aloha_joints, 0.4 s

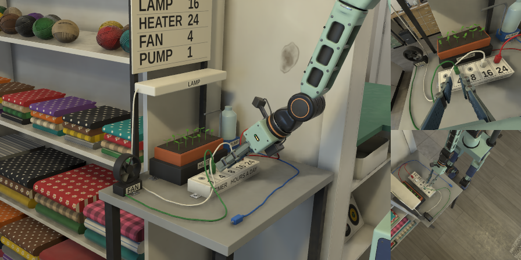R joints 4 19 2 142 -2 -28 2, 530 -9 82, 73 0 -68, -3 -100 -3, 24. Torso joints 329. Camera -102 966 538, 58 -76 -30, -79 -61 2
[0.064, 0.330, 0.037, 2.477, -0.027, -0.482, 0.038, 0.17, 0.329]

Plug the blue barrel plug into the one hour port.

[0.035, 0.202, 0.048, 2.377, 0.182, -0.009, 0.192, 0.18, 0.329]
